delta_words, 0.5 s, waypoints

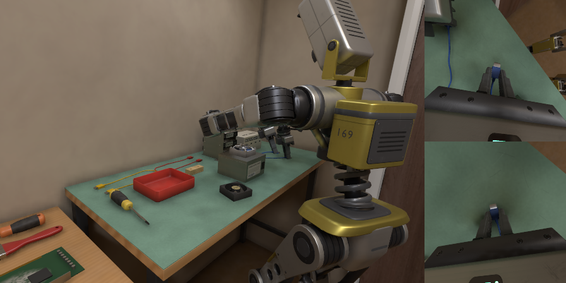R 418 350 1205, 27 96 4, 14 0 -99, 17. L 305 283 1059, 41 91 -2, -4 0 -100, 17. Base. Camera 1184, 1 23 97, 100 -5 0

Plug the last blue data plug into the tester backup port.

R left 1 up 18 away 1 ccw 1 close 17 L left 2 up 15 away 1 ccw 4 close 17 B500500500
